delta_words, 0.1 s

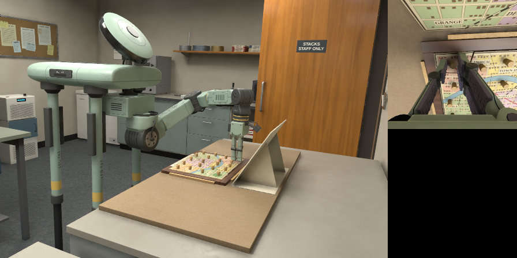R 199 355 1242, 0 100 0, -47 0 -88, 19. Base. Camera 403, 1 20 98, 100 -4 0

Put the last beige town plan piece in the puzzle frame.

R up 11 open 40
